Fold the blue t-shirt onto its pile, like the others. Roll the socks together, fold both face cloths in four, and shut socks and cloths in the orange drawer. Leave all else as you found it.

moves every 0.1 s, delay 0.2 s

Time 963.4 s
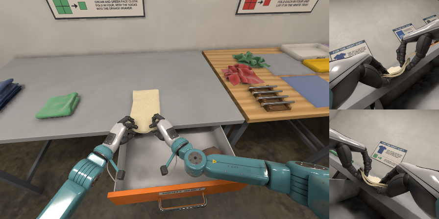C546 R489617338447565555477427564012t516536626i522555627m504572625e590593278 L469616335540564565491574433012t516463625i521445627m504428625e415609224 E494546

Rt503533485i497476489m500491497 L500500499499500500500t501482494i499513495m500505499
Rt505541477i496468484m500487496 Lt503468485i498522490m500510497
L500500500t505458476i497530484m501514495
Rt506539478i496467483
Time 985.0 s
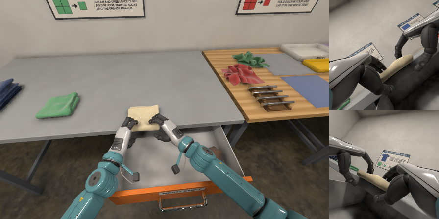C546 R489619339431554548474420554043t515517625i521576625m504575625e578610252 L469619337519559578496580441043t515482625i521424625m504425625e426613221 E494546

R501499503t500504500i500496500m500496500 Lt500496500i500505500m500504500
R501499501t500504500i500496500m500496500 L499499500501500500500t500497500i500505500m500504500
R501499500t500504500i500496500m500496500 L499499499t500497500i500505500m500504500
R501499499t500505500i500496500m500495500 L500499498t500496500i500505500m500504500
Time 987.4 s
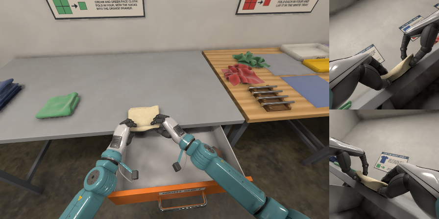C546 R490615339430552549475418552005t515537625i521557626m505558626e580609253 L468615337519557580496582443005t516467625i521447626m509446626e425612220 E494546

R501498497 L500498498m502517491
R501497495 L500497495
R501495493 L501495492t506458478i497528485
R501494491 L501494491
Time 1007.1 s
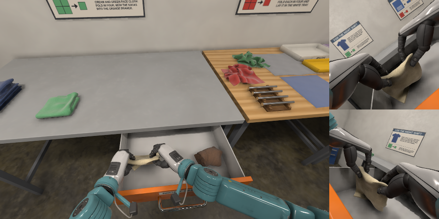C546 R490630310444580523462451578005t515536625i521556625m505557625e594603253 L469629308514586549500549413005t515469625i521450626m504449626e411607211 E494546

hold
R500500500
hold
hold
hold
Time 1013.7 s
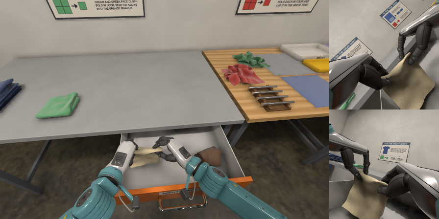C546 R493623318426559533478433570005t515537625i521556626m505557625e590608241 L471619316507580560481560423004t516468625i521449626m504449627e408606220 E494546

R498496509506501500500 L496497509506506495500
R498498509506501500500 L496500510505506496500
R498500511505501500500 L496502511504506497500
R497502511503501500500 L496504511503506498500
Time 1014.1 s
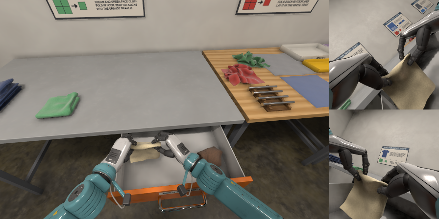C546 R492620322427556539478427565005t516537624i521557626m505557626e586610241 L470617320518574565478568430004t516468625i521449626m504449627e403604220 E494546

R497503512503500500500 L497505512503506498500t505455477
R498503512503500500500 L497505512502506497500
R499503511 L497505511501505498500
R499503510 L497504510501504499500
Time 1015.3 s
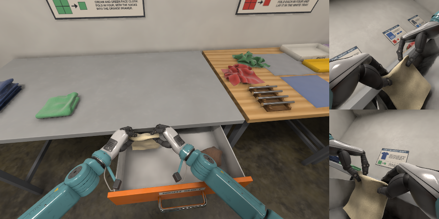C546 R490623333428554543478423560005t516537624i521557626m505557626e579611246 L468621331532569565472573437004t516467625i521448626m504449627e401602227 E494546

hold
hold
hold
hold
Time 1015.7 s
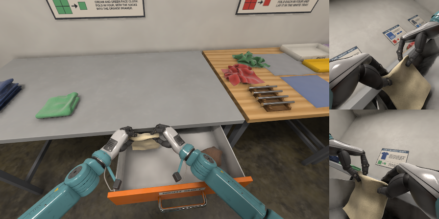C546 R490623333428554543478423560005t516537624i521557626m505557626e579611246 L468621330532569565472573437004t516467625i521448626m504449627e401602227 E494546

hold
hold
hold
hold
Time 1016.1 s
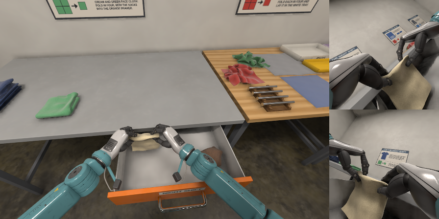C546 R490623333428554543478423560005t516537624i521557626m505557626e579611246 L468621330532569565472573437004t516467625i521448626m504449627e401602227 E494546

hold
hold
hold
hold
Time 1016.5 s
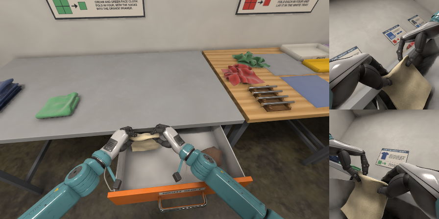C546 R490623333428554543478423560005t516537624i521557626m505557626e579611246 L468621330532569565472573437004t517467625i521448626m504449627e401602227 E494546

hold
hold
R500498497498500498500 L501498497498499501500
R500496493495500497500 L501497493495497501500e489492505
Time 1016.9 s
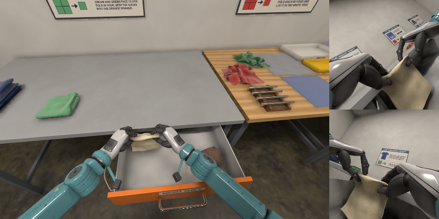C546 R490623333428554543478423560005t516537624i521557626m505557626e579611246 L468621330532569565472573437004t517467625i521448626m504449627e401602227 E494546

R501495490493500496500 L501496489493496502500
R501495487491499495500e528485522 L501495487491495502500
R500495486490499495500e528482526 L501496486490494502500
R501496487490499495500 L501497486490494503500
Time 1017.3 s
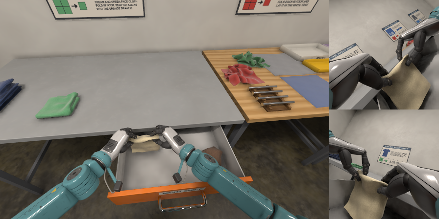C546 R490622329431562537473430567005t516537624i521557626m505557626e588607252 L468620326527575560474566429004t516468625i521448626m504449627e396599230 E494546

R501497487490499494500 L502497486490495503500
R500497486490499494500 L501498487489495502500
R500498487490499495500 L501498488489495502500
R500499487490499495500 L501498487489495502500
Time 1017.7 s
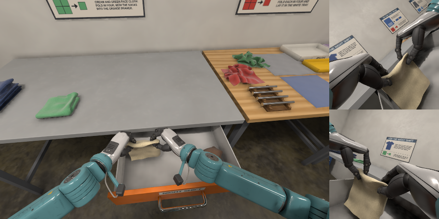C546 R490621322436572527468443576005t515537625i521556626m505557625e595600261 L469619320520584550479553418004t516468626i521449626m504449627e395598232 E494546

R501499487490499495500 L501499487489496503500
R500498487489499495500 L501499487489496503500
R500498488489499495500 L501499488489495502500
R501499488490499495500 L501499488488495502500
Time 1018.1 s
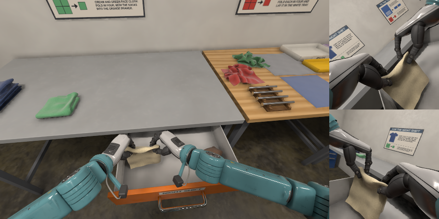C546 R490620317441579517464455582005t515537625i521556625m505557625e597597265 L469619315515591539482541411004t516468626i521449626m504449626e396598234 E494546

R501500488490499495500 L501499488488496502500
R501500488489499495500 L501500488488497502500
R501500488489499494500 L500501488488497502500
R501501488489499494500i498474487 L501502488488497502500
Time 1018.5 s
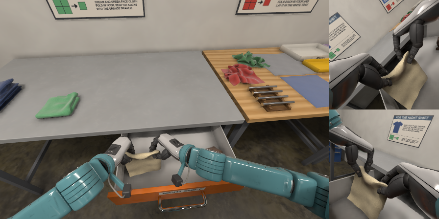C546 R491621310447585502460473588005t515536625i521556625m505556625e598593271 L469619308510597522488523403004t516469626i521449626m504449626e401600238 E494546

R501502488489499494500e497492513 L501502488488497502500e508501511
R501503489490499495500 L500503489489497502500
R501502492492499496500 L500503491491497501500
R501502494494499497500 L500502494493498501500
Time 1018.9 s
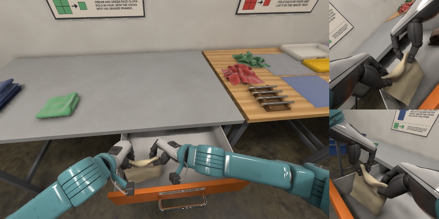C546 R491622305454588488457490590005t515536625i521555625m505556625e596590276 L470620303508599506492507401004t516469626i521449626m504449626e404601242 E494546

R501501497497500498500 L499501497
hold
hold
hold
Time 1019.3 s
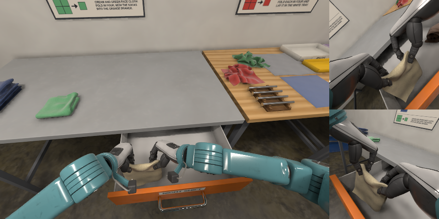C546 R491622303456588483457495590005t515536625i521555625m505556625e596590277 L470621301507600501493501400004t516469626i521450626m504449626e406602243 E494546

hold
hold
hold
hold
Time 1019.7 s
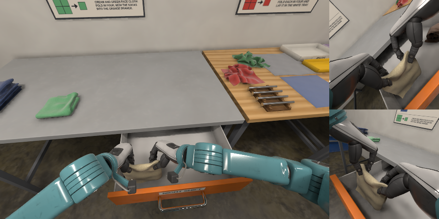C546 R491622303456588483457496590005t515536625i521555625m505556625e596590277 L470621301507600500493501400004t516469626i521450626m504449626e406602243 E494546

hold
hold
hold
hold
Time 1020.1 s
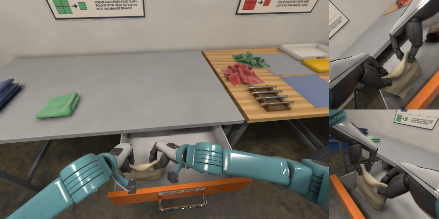C546 R491622303456588483457496590005t515536625i521555625m505556625e596590277 L470621301507600500493501400004t516469626i521450626m504449626e406602243 E494546

R501503502499500499500 L499503501499499501500
R500505503 L499505502
R500508504499500499500 L498508503498499500500
R500509504498500499500 L498509504498499500500
R500509505498500499500 L498510505498499500500
R499508506498500499500 L498509506498498500500
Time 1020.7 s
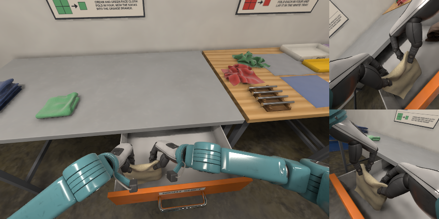C546 R491624303457588482456498590005t515536625i521555625m505556625e595590277 L470623301507600498495499400004t516469626i521450626m504449626e406602243 E494546

R499508508498500498500 L497509507498498500500
R499507509 L497508508498498500500
R499507509499500498500 L498507508498498500500
R500506509499500498500 L498507509499498499500
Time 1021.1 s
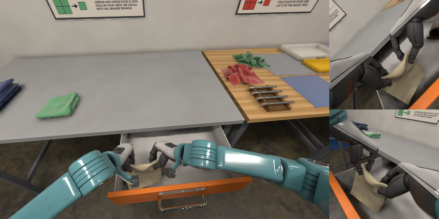C546 R491628306459589479456501590005t515536625i521555625m505556625e593590279 L469627303508600496497496400004t515469626i521450626m504449626e407603243 E494546

R500506510499500498500 L497507510499498499500
R499506510499500498500 L497507509
R499505510498500498500 L498506509499499500500
R500505511 L498506510499498500500
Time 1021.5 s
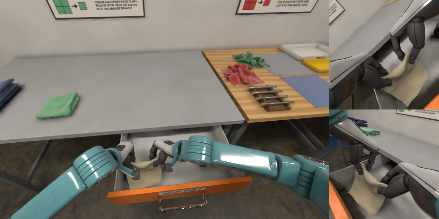C546 R490630308461589477456503590005t515536625i521555625m505556625e592590280 L469629306509599494499494400004t515469626i521450626m504449626e408603244 E494546

R500505511499501499500 L498505511498498499500
R500504510499501498500 L498505510
R500503509 L497504508499499500500
R500502507 L498503506
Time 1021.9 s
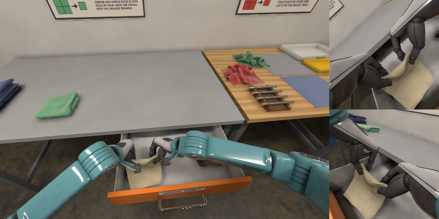C546 R490633313462589475456507590005t515536625i521555625m505556625e589589282 L469632311510599492501491400004t515469626i521450626m504449626e409603246 E494546

L499502504500499500500
hold
hold
R500502503500500499500 L498502502
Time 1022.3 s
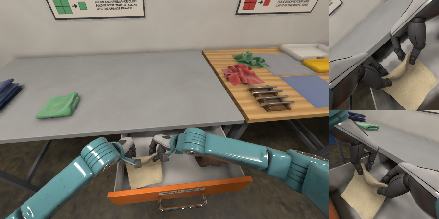C546 R490633314463590475456507590005t515536625i521555625m505556625e588589283 L468633312511599491502491400004t515469626i521450626m504449626e410603246 E494546

R500504505500500498500 L498504503500499500500
R500506506500500497500 L498507505
R500507506500500497500 L498509506499498500500
R500507506500500497500 L499509506
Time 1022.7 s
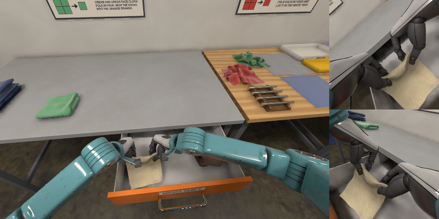C546 R489634316465590475456508590005t515536625i521555625m505556625e587589284 L468633313511599491503491400004t515469626i521450626m504449626e410603246 E494546

R500508506500500496500 L499509506499498501500
R500508506e495497505 L498509505
R500509506501500498500 L498510505
R501509506 L498510505501500501500
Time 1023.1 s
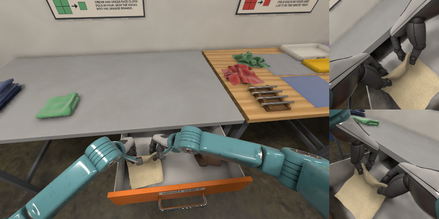C546 R489637317469592474457510590005t515536625i521555625m505556625e585588285 L468637315511599490505489401004t515469626i521450626m504449626e412603247 E494546

R501510505 L499511505
R501511504501500500500 L499510504501500501500
R501511504 L498511503
R501511503501500500500 L498511503502499501500
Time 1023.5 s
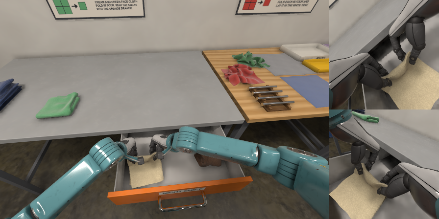C546 R489641320470592475457510590005t515536625i521555625m505556625e584589285 L468641317510599491505490401004t515469626i521450626m504449626e412604247 E494546

R501511502502500500500 L498511502e498500499
R501511501502500500500 L499511501502500501500
R501510501502500501500 L498510501502500501500
R501508501502500501500 L498509500502500501500
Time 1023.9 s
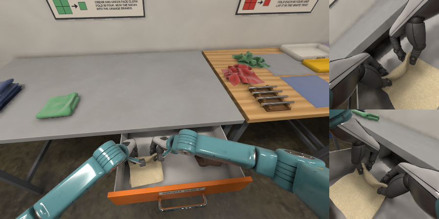C546 R489645320469592477456508590005t515536625i521555625m505556625e583591284 L468645318510599493506492400004t515469626i521450626m504449626e412604246 E494546

R501506501 L499507500
R501504501 L499505500501500500500
hold
hold
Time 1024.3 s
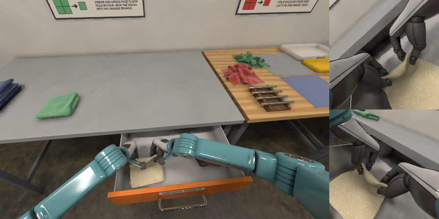C546 R489648320468592479456506590005t515536625i522555625m505556625e583592283 L468648318509599495506494400004t515469626i521450626m504449626e412604245 E494546

R500502501502500500500t506540478 L498502500502500501500t506455478
R500502502503500501500t504529487i498485492m500494496 L499502501503500501500t504466486i498516492m501508495
R500501502504500502500t501504497i499503498m499507499 L499502501504500500500t501491496i500495499m500490499
R500501502504501502500t500486500i500516500m499516500 L499501502504500500500t500509499i500481501m500477501
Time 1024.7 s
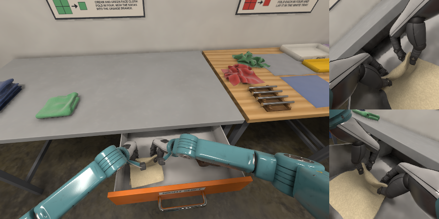C546 R489648320468592479456505590005t515536625i522555625m505556625e583592282 L468648318509600496506496400004t515469626i521450626m504449626e412605245 E494546

R499500503504501501500t501483500i501516500m499515500 L499501503504500501500t500513499i499479499m500482498
R498499503503500501500t500482500i501515501m500512501 L500500503504500501500t500515499i499481498m500486497
R498499502503499502500t500487499i501506500m500504500 L501500502504500500500t500511499i499491498m500496498
R499500501504500502500t499492499i500501500 L501500502504500500500t500507499i500499500m500499500
